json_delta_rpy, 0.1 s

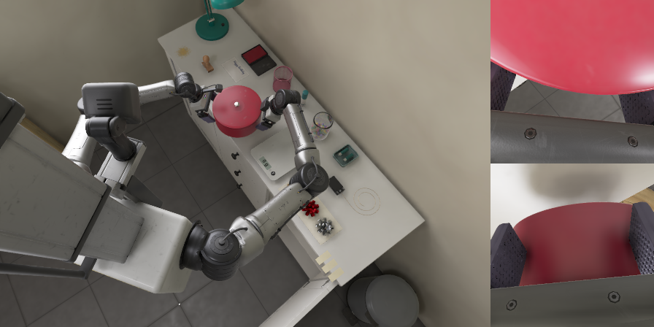R 627 -172 891, -6 50 -86, -99 -14 -2, 94. L 596 36 890, 7 -51 -86, -99 -15 1, 94. Base. Camera -10 -342 2028, 34 14 -93, 32 -95 -3

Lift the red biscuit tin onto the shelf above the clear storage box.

{"right": {"position": {"x": -19.6, "y": 0.8, "z": 4.6}}, "left": {"position": {"x": -18.8, "y": 0.9, "z": 4.7}, "rotation": {"roll": 0.0, "pitch": 0.0, "yaw": -0.7}}}
